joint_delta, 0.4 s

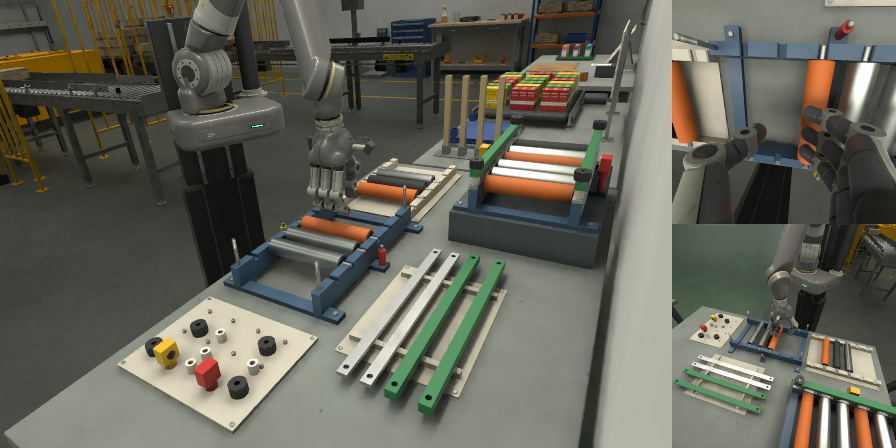R joints -43 30 -22 127 27 37 40, 429 195 116, -7 12 -99, 50 -85 -13, 46, tips 0 -36 176, 30 34 178, 0 33 178, -30 34 178. Torso joints 874. Base. Camera 1299 -231 538, -81 38 -45, 46 89 -8

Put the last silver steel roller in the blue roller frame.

R322497510497377454819501t500499500i500500500m500500500r500500500
